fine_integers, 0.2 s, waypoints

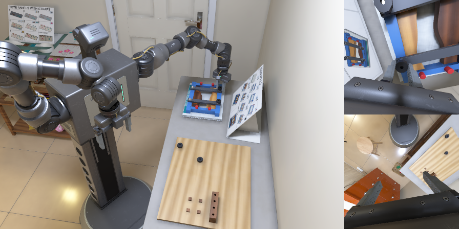R 364 -130 495, 0 0 -100, 0 100 0, 110. L 155 819 84, 0 0 -100, -99 -11 0, 31. Base. Camera 1041 -512 1282, -52 52 -67, 71 70 -1
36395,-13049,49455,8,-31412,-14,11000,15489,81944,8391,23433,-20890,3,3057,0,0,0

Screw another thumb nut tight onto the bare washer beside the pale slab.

36440,-13064,49433,7,-31411,-11,11000,15510,81981,8140,14859,-27698,31,1791,5,4,8
